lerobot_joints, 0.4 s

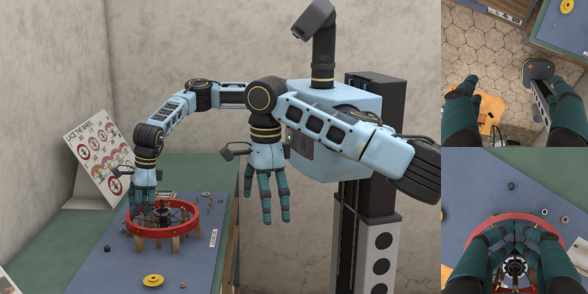R joints 94 26 -104 82 -93 71 -43, 562 -92 114, 18 3 -98, 19 -98 0, 0, tips 19 -7 131, 19 7 131, -19 8 131, -19 -8 131. L joints 104 88 -77 127 -72 111 -47, 331 341 293, 0 0 -100, 0 -100 0, 112, tips 19 66 131, 19 -66 131, -19 -66 131, -19 66 131. Torso joints 714. Base. Camera 616 1159 683, -22 -93 -30, -97 24 -2
{"right_j1.pos": 93.6, "right_j2.pos": 25.7, "right_j3.pos": -104.0, "right_j4.pos": 82.4, "right_j5.pos": -93.3, "right_j6.pos": 70.8, "right_j7.pos": -43.0, "right_grip.pos": 0, "right_thumb_x.pos": 18.6, "right_thumb_y.pos": -6.7, "right_thumb_z.pos": 131.0, "right_index_x.pos": 18.6, "right_index_y.pos": 6.9, "right_index_z.pos": 131.1, "right_middle_x.pos": -18.6, "right_middle_y.pos": 8.3, "right_middle_z.pos": 131.1, "right_ring_x.pos": -18.6, "right_ring_y.pos": -7.6, "right_ring_z.pos": 130.9, "left_j1.pos": 103.9, "left_j2.pos": 88.2, "left_j3.pos": -76.5, "left_j4.pos": 127.4, "left_j5.pos": -72.3, "left_j6.pos": 111.2, "left_j7.pos": -47.5, "left_grip.pos": 100, "left_thumb_x.pos": 18.6, "left_thumb_y.pos": 66.1, "left_thumb_z.pos": 131.0, "left_index_x.pos": 18.6, "left_index_y.pos": -66.1, "left_index_z.pos": 131.0, "left_middle_x.pos": -18.6, "left_middle_y.pos": -66.1, "left_middle_z.pos": 131.0, "left_ring_x.pos": -18.6, "left_ring_y.pos": 66.1, "left_ring_z.pos": 131.0, "t1.pos": 713.9, "forward.pos": 0.0, "left.pos": 0.0, "turn_left.pos": 0.0}

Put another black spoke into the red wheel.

{"right_j1.pos": 93.3, "right_j2.pos": 25.8, "right_j3.pos": -104.1, "right_j4.pos": 82.6, "right_j5.pos": -93.7, "right_j6.pos": 70.3, "right_j7.pos": -42.7, "right_grip.pos": 0, "right_thumb_x.pos": 18.6, "right_thumb_y.pos": -5.4, "right_thumb_z.pos": 130.3, "right_index_x.pos": 18.6, "right_index_y.pos": 4.5, "right_index_z.pos": 130.7, "right_middle_x.pos": -18.6, "right_middle_y.pos": 5.4, "right_middle_z.pos": 130.8, "right_ring_x.pos": -18.6, "right_ring_y.pos": -5.0, "right_ring_z.pos": 129.9, "left_j1.pos": 103.8, "left_j2.pos": 88.2, "left_j3.pos": -76.5, "left_j4.pos": 127.4, "left_j5.pos": -72.3, "left_j6.pos": 111.1, "left_j7.pos": -47.5, "left_grip.pos": 100, "left_thumb_x.pos": 18.6, "left_thumb_y.pos": 66.1, "left_thumb_z.pos": 131.0, "left_index_x.pos": 18.6, "left_index_y.pos": -66.1, "left_index_z.pos": 131.0, "left_middle_x.pos": -18.6, "left_middle_y.pos": -66.1, "left_middle_z.pos": 131.0, "left_ring_x.pos": -18.6, "left_ring_y.pos": 66.1, "left_ring_z.pos": 131.0, "t1.pos": 713.9, "forward.pos": 0.0, "left.pos": 0.0, "turn_left.pos": 0.0}
